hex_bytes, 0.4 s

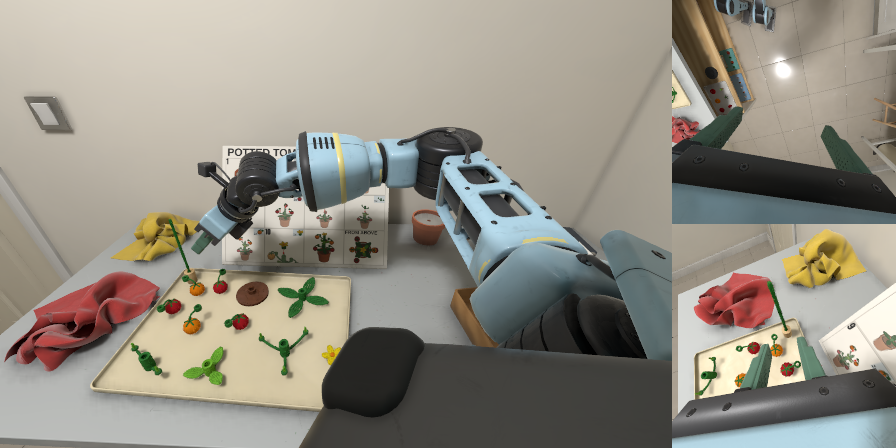R -270 331 465, -67 72 16, 22 0 97, 36. L -414 53 -243, 0 100 0, -50 0 -87, 110. Base. Head -60 32. Camera 464, 0 53 85, 100 0 0

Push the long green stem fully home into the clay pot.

823802A5D8118247FBAB7800800800800800800000800800800800800
